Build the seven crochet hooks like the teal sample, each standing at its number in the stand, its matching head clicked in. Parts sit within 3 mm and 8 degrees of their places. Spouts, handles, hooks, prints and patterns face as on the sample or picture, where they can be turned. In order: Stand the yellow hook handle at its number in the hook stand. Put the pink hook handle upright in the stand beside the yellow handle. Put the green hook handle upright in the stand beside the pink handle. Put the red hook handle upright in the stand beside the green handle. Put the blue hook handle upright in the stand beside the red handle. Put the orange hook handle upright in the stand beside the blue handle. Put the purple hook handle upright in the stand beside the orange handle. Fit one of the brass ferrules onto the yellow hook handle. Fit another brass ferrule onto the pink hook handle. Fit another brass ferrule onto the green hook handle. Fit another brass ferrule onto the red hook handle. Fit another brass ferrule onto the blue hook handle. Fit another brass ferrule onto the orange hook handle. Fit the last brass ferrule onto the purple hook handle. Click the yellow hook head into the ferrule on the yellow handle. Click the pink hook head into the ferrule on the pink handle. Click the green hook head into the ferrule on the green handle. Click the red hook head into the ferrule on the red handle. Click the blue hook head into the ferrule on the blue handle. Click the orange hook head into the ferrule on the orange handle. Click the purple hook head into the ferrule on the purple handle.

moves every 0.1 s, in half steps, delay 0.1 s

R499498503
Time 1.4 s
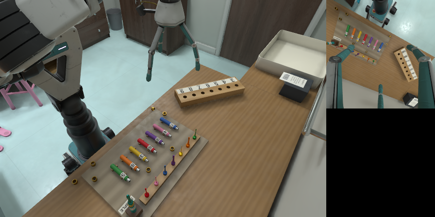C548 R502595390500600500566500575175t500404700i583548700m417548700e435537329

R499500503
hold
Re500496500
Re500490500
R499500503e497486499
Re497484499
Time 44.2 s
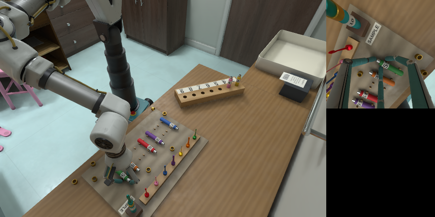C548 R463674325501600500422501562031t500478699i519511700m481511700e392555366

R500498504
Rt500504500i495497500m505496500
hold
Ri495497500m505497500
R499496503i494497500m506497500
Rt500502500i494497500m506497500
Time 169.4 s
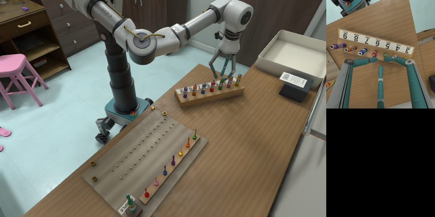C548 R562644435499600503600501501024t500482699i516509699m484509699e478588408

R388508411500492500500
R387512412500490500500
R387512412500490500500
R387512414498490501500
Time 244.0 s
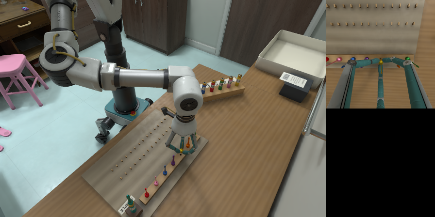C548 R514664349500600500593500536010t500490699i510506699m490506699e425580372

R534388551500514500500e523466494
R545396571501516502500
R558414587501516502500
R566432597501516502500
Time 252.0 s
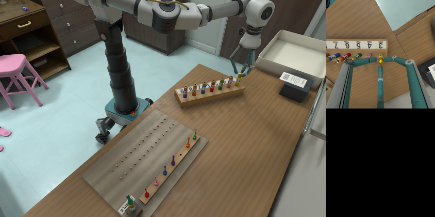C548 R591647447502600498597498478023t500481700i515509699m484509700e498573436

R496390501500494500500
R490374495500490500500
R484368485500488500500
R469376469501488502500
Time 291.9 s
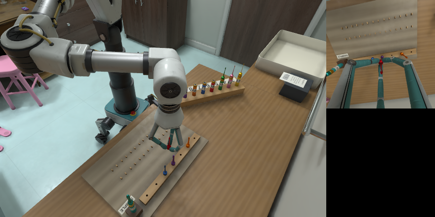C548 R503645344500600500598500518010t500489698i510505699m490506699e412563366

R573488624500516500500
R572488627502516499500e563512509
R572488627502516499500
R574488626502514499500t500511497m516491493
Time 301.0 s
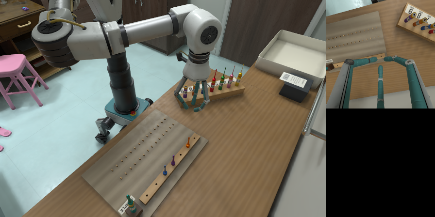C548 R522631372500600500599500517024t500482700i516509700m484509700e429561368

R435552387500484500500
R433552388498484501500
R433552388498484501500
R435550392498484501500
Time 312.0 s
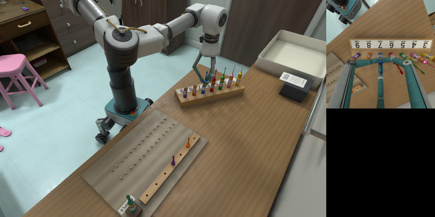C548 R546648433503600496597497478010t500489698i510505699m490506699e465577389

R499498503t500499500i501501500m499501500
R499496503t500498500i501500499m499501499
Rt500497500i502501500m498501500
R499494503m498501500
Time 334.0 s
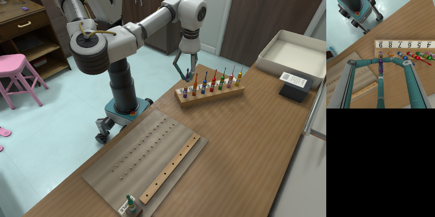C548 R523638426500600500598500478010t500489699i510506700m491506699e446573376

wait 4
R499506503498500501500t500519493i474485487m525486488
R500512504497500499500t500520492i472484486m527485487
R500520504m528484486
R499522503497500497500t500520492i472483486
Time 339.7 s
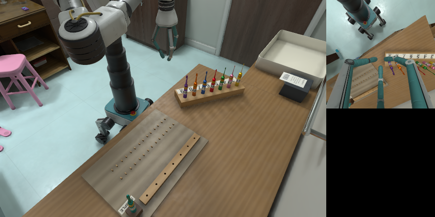C548 R501620443502600498598497478024t500482700i516509699m484509699e444562373

hold
hold
hold
hold
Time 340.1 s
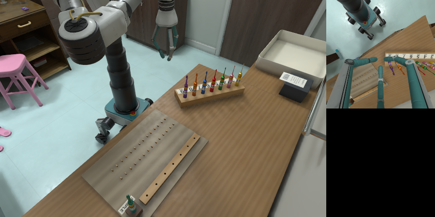C548 R501620443502600498598497478024t500482700i516509699m484509699e444562373

done
